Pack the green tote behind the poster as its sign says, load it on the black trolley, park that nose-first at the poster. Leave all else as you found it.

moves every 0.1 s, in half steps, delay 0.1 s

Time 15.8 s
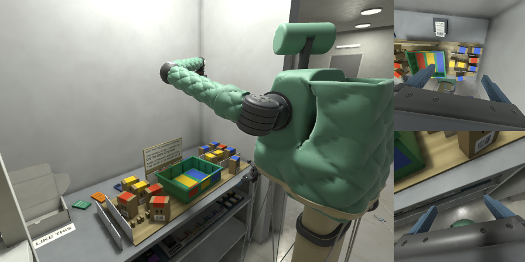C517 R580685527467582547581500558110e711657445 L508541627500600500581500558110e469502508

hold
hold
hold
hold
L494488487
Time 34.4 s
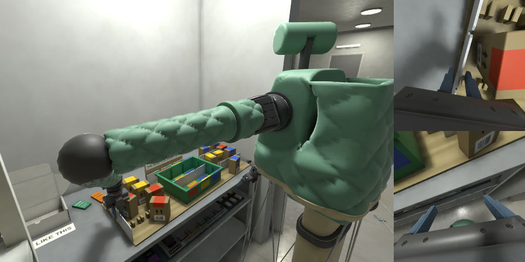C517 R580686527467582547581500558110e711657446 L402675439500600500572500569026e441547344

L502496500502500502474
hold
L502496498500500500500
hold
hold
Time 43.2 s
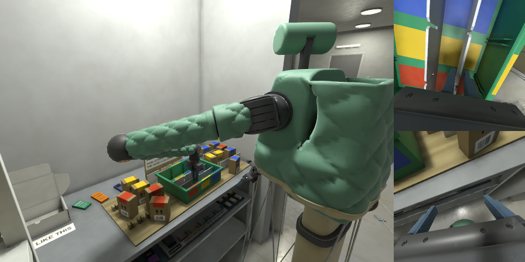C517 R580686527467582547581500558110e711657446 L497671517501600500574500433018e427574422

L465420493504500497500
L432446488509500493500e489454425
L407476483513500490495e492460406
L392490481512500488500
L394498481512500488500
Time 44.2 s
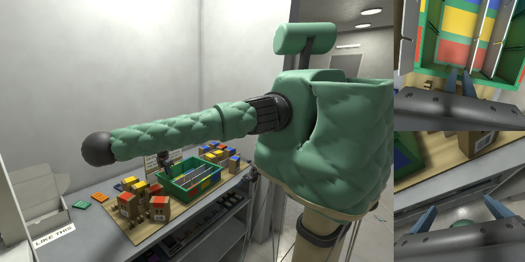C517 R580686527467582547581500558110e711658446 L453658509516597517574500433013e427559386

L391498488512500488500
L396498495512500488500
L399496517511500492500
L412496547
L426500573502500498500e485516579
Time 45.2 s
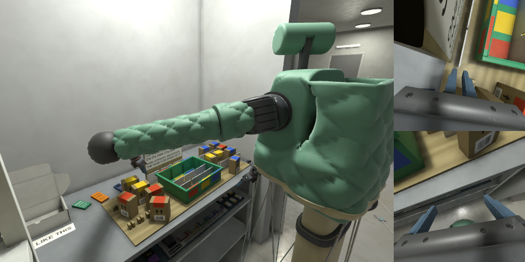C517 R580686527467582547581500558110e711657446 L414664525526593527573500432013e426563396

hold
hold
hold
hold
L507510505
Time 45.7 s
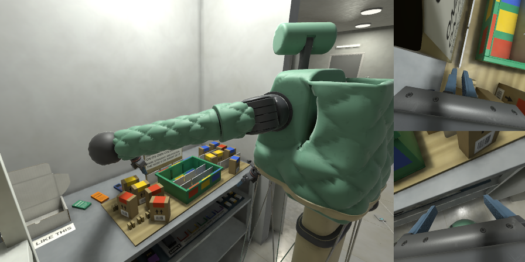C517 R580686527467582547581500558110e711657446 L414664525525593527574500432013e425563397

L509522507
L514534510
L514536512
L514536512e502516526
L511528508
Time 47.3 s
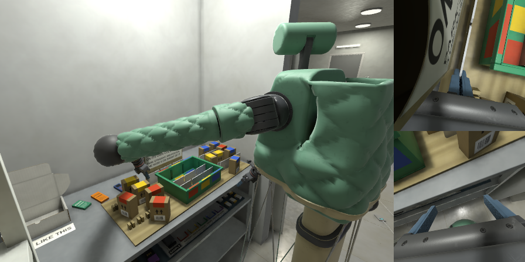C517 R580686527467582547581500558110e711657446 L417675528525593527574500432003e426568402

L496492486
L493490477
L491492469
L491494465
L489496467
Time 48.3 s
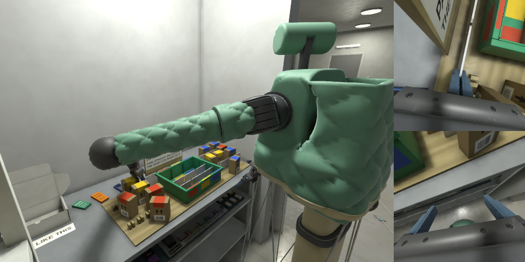C517 R580686527467582547581500558110e711657446 L413675519525593527573500432003e426566394

hold
L504498497500500500511
hold
hold
hold
L507496505
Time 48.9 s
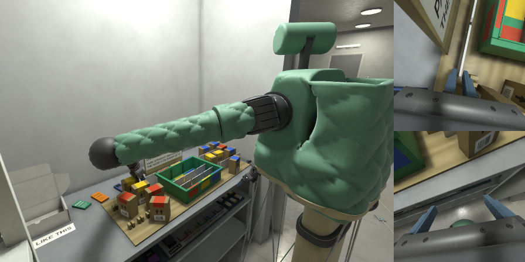C517 R580686527467582547581500558110e711657446 L413675518525593527574500432014e426566394

L512496512
L521496519
L526496527e498502527
L528496528
L526496525
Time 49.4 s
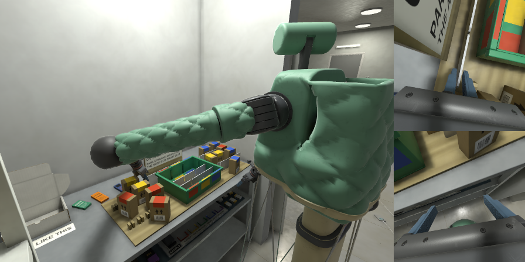C517 R580686527467582547581500558110e711657446 L417676523525593527574500432014e426567397

L518494515
L509494507
hold
L502496500502500500486
hold
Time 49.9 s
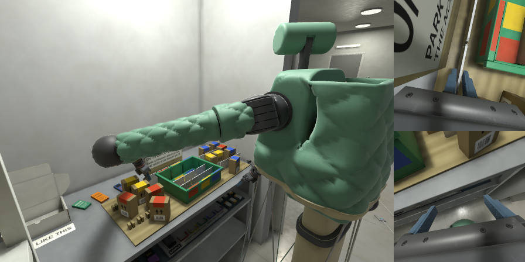C517 R580686527467582547581500558110e711657446 L419675525525593527574500432014e426567400

hold
hold
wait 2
L502494500
L502482500
L502464500
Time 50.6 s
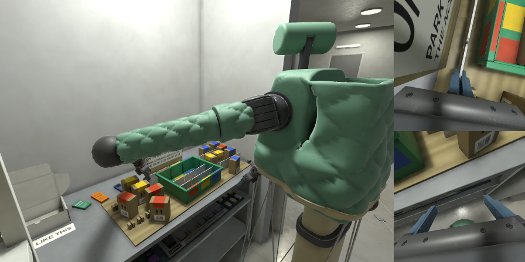C517 R580686527467582547581500558110e711657446 L419675526525593528574500432004e426567399

L504434499
L504408499e495466482
L504394499e495458480
L506388499
L520396497
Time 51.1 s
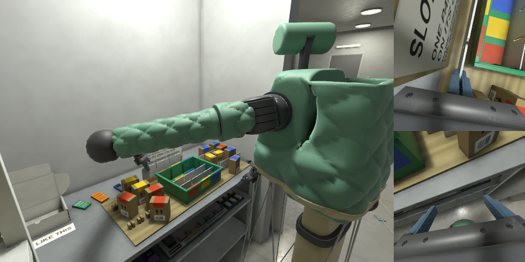C517 R581686527467582547581500558110e711657446 L419653525525593528574501432004e425558393

L538408496
L568442494
L596476490
L607500488500498500500e501498494
L611504488e500496498
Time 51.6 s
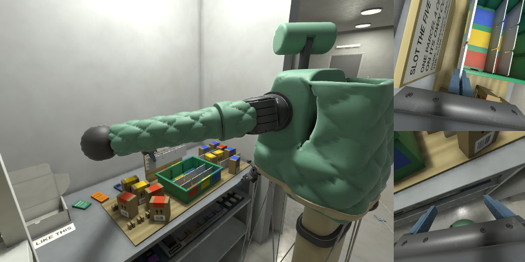C517 R580686527467582547581500558110e711657446 L437641524524593528574501433004e426554388

L605510489e500504502
L593518488500500498500
L562524493
L530528498
L510516499
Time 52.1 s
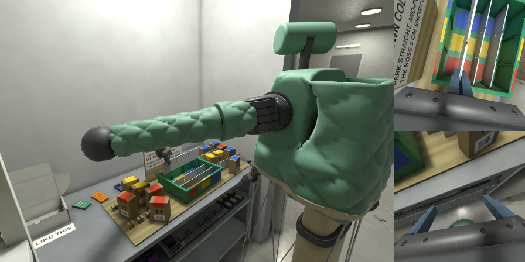C517 R581686527467582547581500558110e711657446 L456647522525593528574500433004e426556388

L504504499
hold
hold
L502506500
L502516500
L502526500
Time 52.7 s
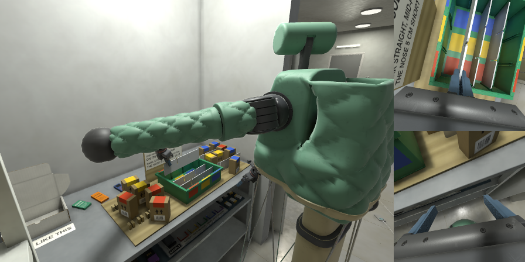C517 R581686527467582547581500558110e711657446 L456649522525593528574500433004e426557389

L502528500
L502526500
L504520499
L504508499
hold
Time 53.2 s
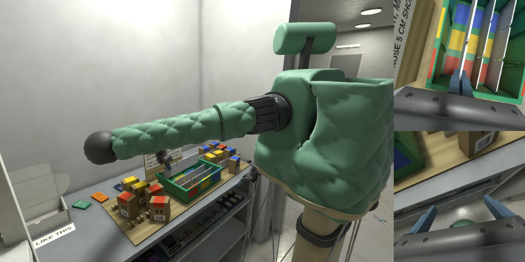C517 R580686527467582547581500558110e711657446 L456655522525593528574500433004e426560390

hold
L504510499
L504526499
L502546500e500516516
L500554500e501520520
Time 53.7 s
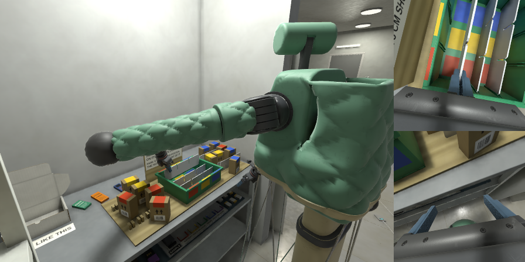C517 R580686527467582547581500558110e711657446 L456661522525593528574500433004e426562392

L502556500e501522520
L504550499e502524516
L504538499e502518514
L504524497
L502510500
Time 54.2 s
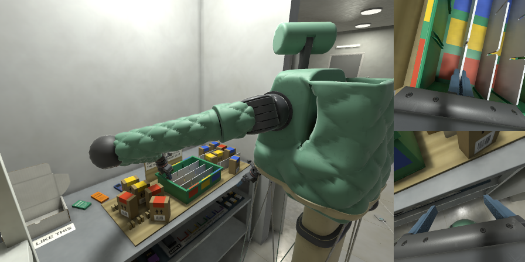C517 R580686527467582547581500558110e711657446 L456673522525593528574500433004e426566395

hold
L502498500
hold
L502498500500500500515
hold
hold
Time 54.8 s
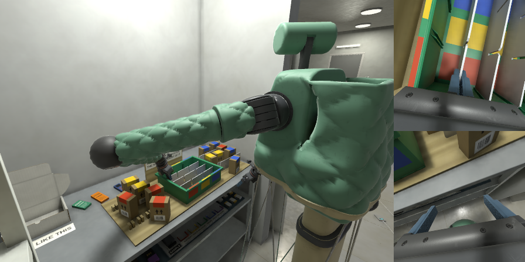C517 R580686527467582547581500558110e711657446 L456674522525593528574500433018e426566395

hold
L504494499
L504480499
L504460499
L504428501
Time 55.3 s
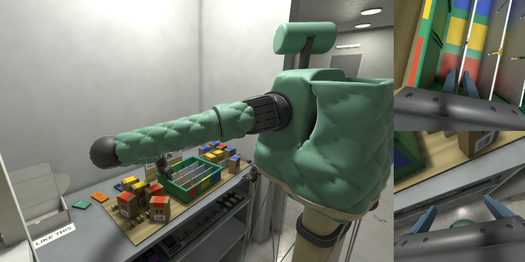C517 R580686527467582547581500558110e711657446 L456672522525593528574500433019e426565394

L511410504
L542420522496500503500e492474517
L571450542495502507508
L591478555493502507500
L597494559493502507500
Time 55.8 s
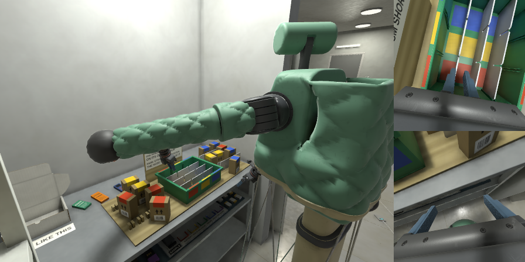C517 R581686527467582547581500558110e711657446 L465656528523594526574501433019e425562402

L599500558493502507500e501520601
L599500558493502507500e504516609
L601498558493502507500e508516612
L601498558493502507500e515520615
L599500556493502507500e521520616
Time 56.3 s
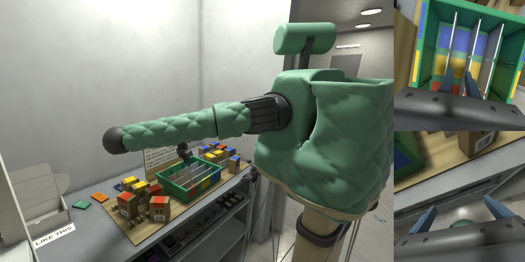C517 R580686527467582547581500558110e711657446 L487656542518596520573501432027e425565423

L597500559493502507500e527520617
L597500559493502507500e533518618
L599500558493502507500e540520620
L597500557493502507500e545518617
L597498557495502507500e551516616
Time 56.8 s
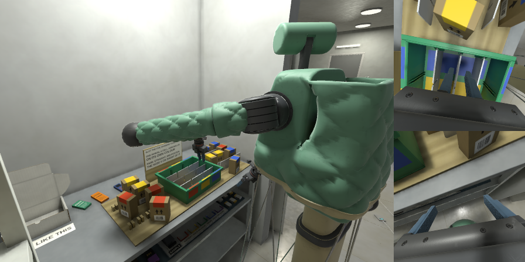C517 R580686527467582547581500558110e711657445 L512657558512598513572501430027e432570454

L597498557495502507500e557512615
L599500558493502507500e563514614
L597498557493502507500e569510611
L599500558493504507500
L595500557493502507500
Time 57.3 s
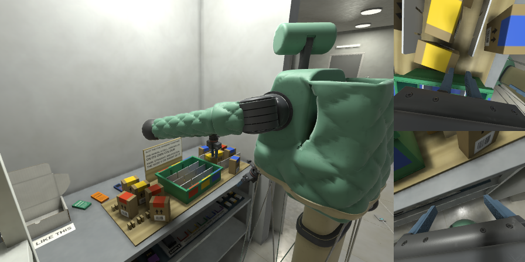C517 R581686527467582547581500558110e711657445 L539658575506600506570500429027e451573489

L595500557493502507500
L595504555495502507500e589510594
L584512548495502507500e582510579
L557522532e562514554
L526528514
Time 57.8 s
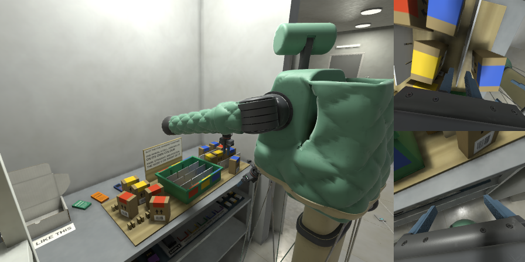C517 R581686527467582547581500558110e711657445 L560659588500600500569500428027e468575507

L504520501
hold
hold
hold
hold
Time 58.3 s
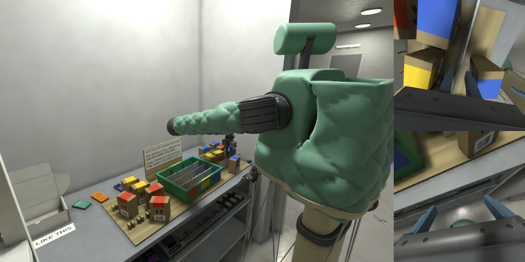C517 R581686527467582547581500558110e711657445 L564664590500600500569500427027e472578510

hold
L497496496
hold
L497498494
hold
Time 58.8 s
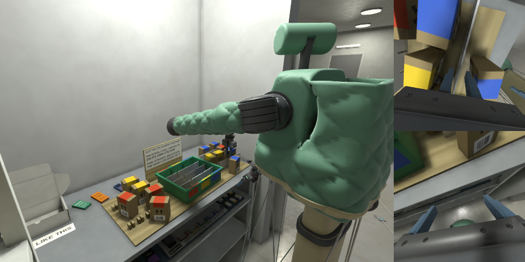C517 R581686527467582547581500558110e711657445 L564664590500600500569500427027e472578510

hold
L500496498
L500502498
L500512498
L499528496
L499542496
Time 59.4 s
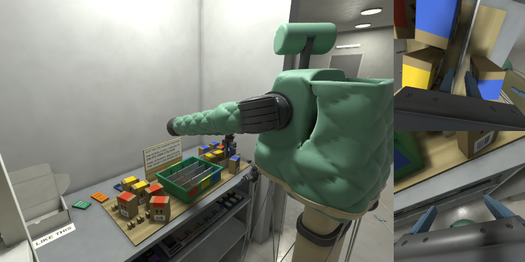C517 R581686527467582547581500558110e711657445 L564666590500600500569500427027e472580510

L499546496
L499536496
L501522496
L500506498
hold
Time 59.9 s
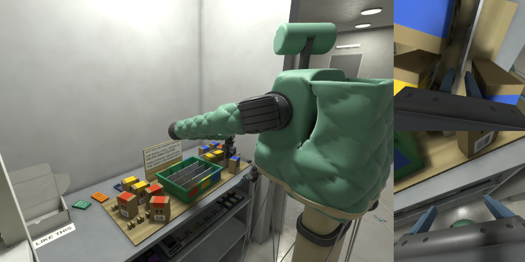C517 R581686527467582547581500558110e711657445 L564675589500600500569500427027e474584509

L500496498500502500474
hold
L500496498500500500500
hold
hold
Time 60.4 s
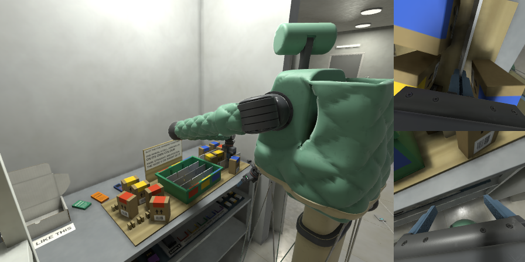C517 R581686527467582547581500558110e711657445 L564675590500600500568500427004e474584509

hold
L499494496
L499480496
L500460498
L500428500e489460508
L499404496e485448508
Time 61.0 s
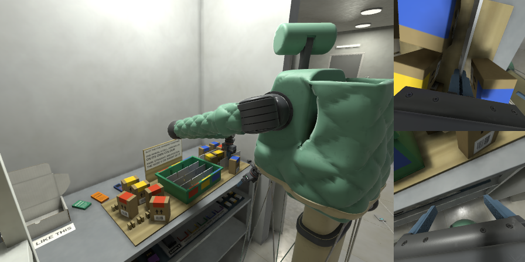C517 R581686527467582547581500558110e711657445 L564670590500600500568500427003e473583509

L495386491e476440501
L486386484500498500500e469442492
L472404474500490500500
L462430463498480500500
L453458456498470500500
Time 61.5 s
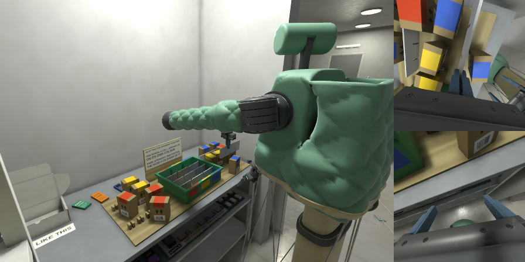C517 R581686527467582547581500558110e711657445 L559644585499600500573500432003e464567506

L448472451500462500500
L442486446500460500500
L437494441500460500500e444500433
L434498439500460500500e445502429
L436498439500460500500e449504429
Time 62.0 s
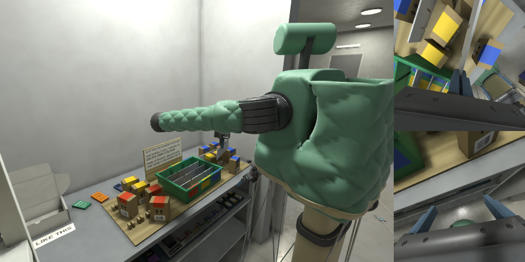C517 R581686527467582547581500558110e711657445 L546640573500600500591500458003e453567494

L434500437500460500500e450508422
L434500439500462500500e452502422
L436500439500462500500
L436500439500460500500
L436500439498460500500
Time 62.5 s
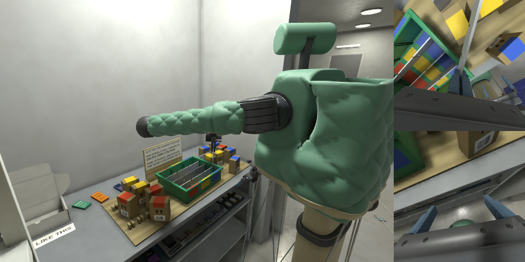C517 R581686527467582547581500558110e711657445 L529641557500600500600500492003e440567474

L432498439500460500500
L437498441500460500500e467496416
L434498439500460500500e469494412
L437498441500460500500e473494413
L436500439500460500500e477496410
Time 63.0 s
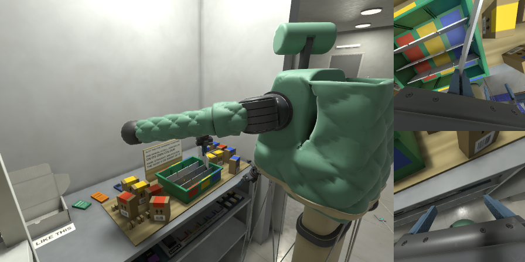C517 R580686527467582547581500558110e711657445 L512641542500600500596500527003e431567451

L437500441498460500500
L437498441498460500500
L437498441500460502500
L437500441500460502500
L444504446500462500500e492488418
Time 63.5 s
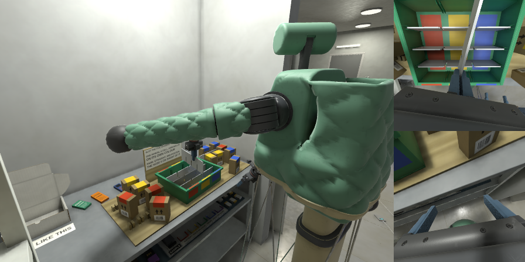C517 R580686527467582547581500558110e711657445 L495641526500600500580500560003e426565426

L449510453500466500500
L467522468500478502500
L486530484
L497520494
L500506500
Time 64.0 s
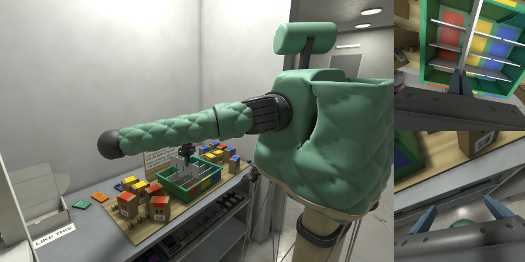C517 R580686527467582547581500558110e711657446 L485647517500600500566500575003e425565411

hold
L504496499
hold
hold
L504496501
hold
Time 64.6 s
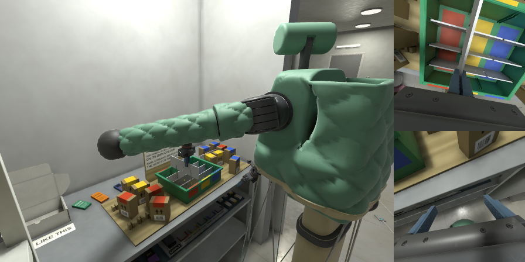C517 R580686527467582547581500558110e711657446 L485647517499600500567500575003e425565410

L504496501
hold
hold
hold
L504508499
L504518501
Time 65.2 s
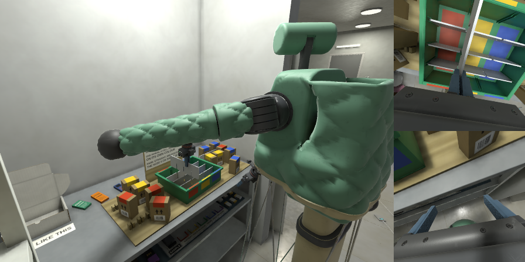C517 R580686527467582547581500558110e711657446 L485647517499600500567500575003e425565411

L504528501
L502530500
L502528498
L502520500
L504510499
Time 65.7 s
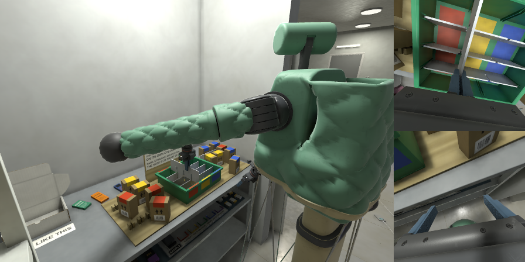C517 R580686527467582547581500558110e711657446 L485655518499600500567500575003e426569412

hold
hold
hold
L502510500
L502522500
L502532500e503512508
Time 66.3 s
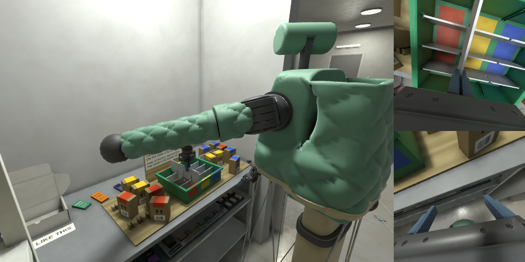C517 R580686527467582547581500558110e711657446 L485656518499600500567500575003e426570412

L504536499e501508508
L502538500e503514506
L504540499e505520505
L504538499e505520505
L504538499e505520505
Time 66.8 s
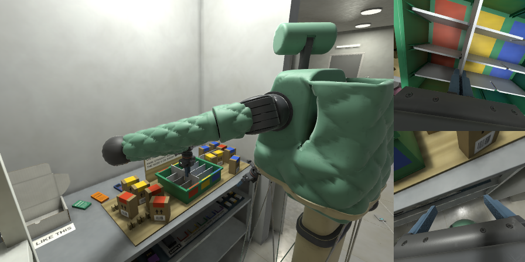C517 R580686527467582547581500558110e711657446 L485666518500600500567500575003e427573413

L502530500e502514502
L502522500
L502510500
hold
L502498500
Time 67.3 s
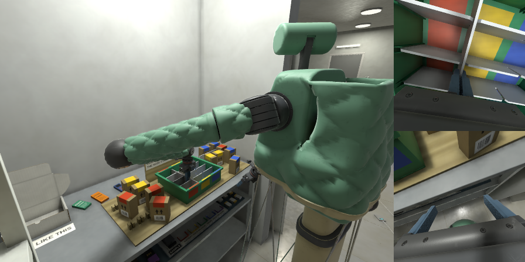C517 R580686527467582547581500558110e711658446 L485674517500600500567500575003e428577415

hold
hold
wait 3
L502498500502500500515
hold
hold
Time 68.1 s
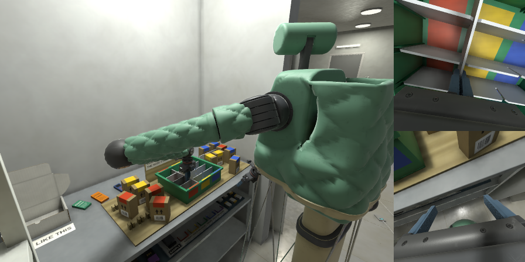C517 R580686527467582547581500558110e711658446 L485674517500600500567500575015e428577414

L504496499500500502500
L504494499
L502482500
L502462500
L504430501
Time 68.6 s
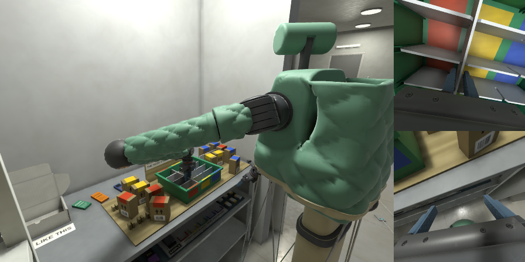C517 R580686527467582547581500558110e711658446 L485673517499600500567500575018e428577414

L505410509500502500500e490462501
L510420525500512500500
L517450544500526500508
L521480560498534500500
L522492570498538500500
